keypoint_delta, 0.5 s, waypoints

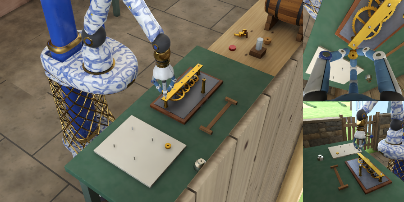R 15 1152 1225, 5 100 -4, 88 -6 -48, 20, tips 0 -19 145, 15 8 145, -15 9 145. Base. Camera 2094, -3 70 71, 100 4 0

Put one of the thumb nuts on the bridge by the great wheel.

R507516504503498501477502515t500510496i488493494m512494494 B500500500
